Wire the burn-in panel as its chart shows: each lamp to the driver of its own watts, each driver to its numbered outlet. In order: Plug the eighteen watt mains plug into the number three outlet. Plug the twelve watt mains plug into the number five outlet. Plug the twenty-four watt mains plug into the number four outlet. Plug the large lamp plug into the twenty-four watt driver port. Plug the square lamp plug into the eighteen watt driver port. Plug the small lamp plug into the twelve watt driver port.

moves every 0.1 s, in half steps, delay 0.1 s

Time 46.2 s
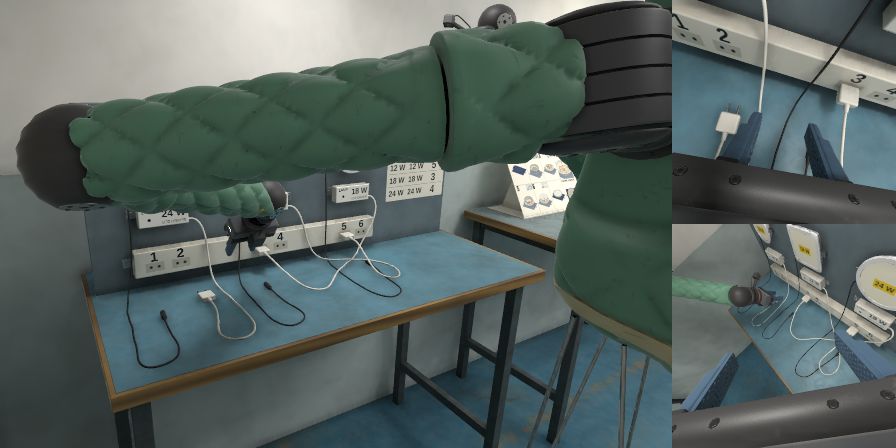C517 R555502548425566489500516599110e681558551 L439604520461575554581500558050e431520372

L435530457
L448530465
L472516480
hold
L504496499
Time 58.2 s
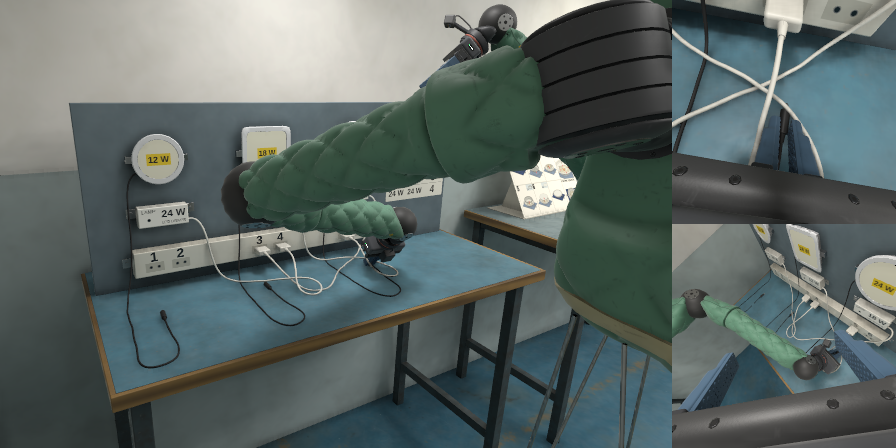C517 R555502548425566489500516599110e681558551 L528628573471574560590500543011e467548448

L501498497500500500494
L499496498500500500494
L501492494e504496507
L510470476e493486500
L520442458e484478494
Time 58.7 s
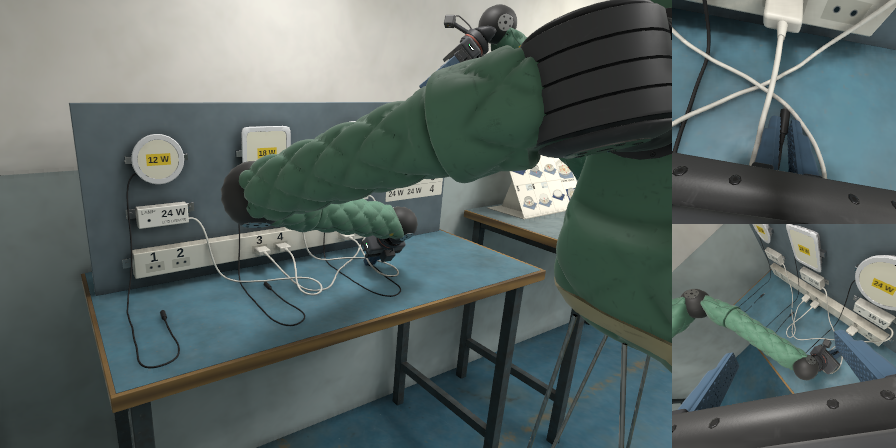C517 R555502548425566489500516599110e681558551 L529627573470574560590500543011e466546448

L516416463500498500500e482468495
L505398479500496500500e484458501
L487394485500496500500e479452497
L469396482500496500500e468446485
L450408476
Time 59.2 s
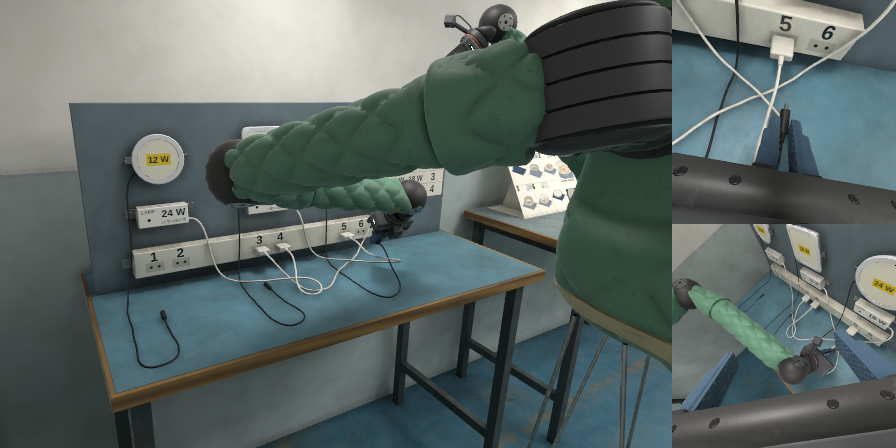C517 R556502548425566489500516599110e681558551 L529604566469574560589500545011e458533444

L433414468500496500500
L424430462
L417436460500498500500e454458439
L414446459500498500500e457460437
L410454457e461470432
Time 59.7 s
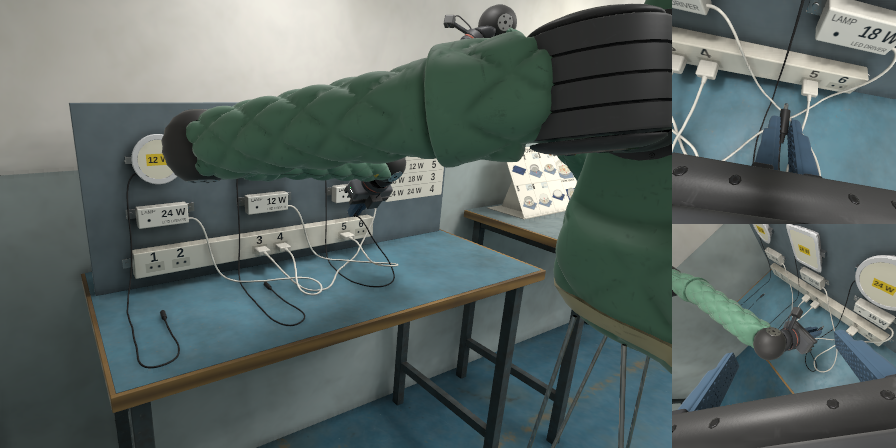C517 R555502548425566489500516599110e681558551 L510584557468574559588500547011e445521427

L408464456500498500500e464476430
L403470453500496500500e464478423
L404476451e470484424
L404480451e472488420
L404486451500498500500e477490424
